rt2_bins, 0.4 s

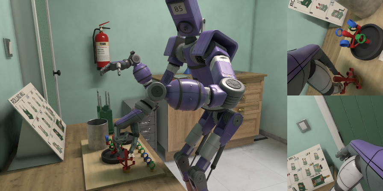R 528 -214 1079, 47 74 -49, 88 -45 16, 96, tips 15 -12 123, 21 106 124, 4 106 125, -13 107 122. L 584 462 890, 16 45 -88, -94 34 0, 11, tips 15 -28 124, 16 -65 125, 6 -44 74, -10 -40 66. Base. Camera 707 1115 1224, -28 -94 -22, -96 29 -3

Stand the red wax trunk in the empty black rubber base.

0 128 128 128 128 128 128 0 128 128 128 128 128 128 128 128 128 128 128 128 128 128 127 128 128 128 250 128 124 128 128 133 128 128 128 128 128 128 128 128 128 128
